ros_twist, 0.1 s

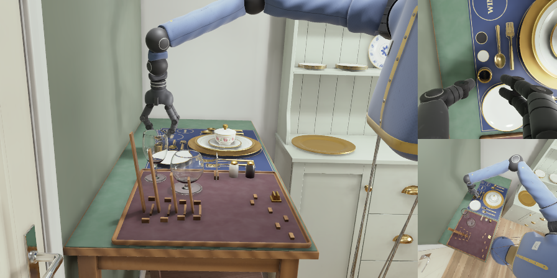R 896 -339 98, 0 -15 -99, -100 -3 0, 51, tips 0 -37 177, 15 36 178, -15 36 178. Base. Camera 474 1110 510, 15 -95 -28, -99 -16 3

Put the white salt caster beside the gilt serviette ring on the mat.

twist: {linear: {x: -0.132, y: 0.079, z: 0.113}, angular: {x: 0.05, y: 0.00, z: -0.67}}
gripper: {position: 0.052}
thumb: {thumb_x: 0.000, thumb_y: 0.000, thumb_z: 0.000}
index: {index_x: 0.000, index_y: 0.000, index_z: 0.000}
middle: {middle_x: 0.000, middle_y: 0.000, middle_z: 0.000}
cmd_vel: {linear: {x: 0.000, y: 0.000}, angular: {z: 0.00}}
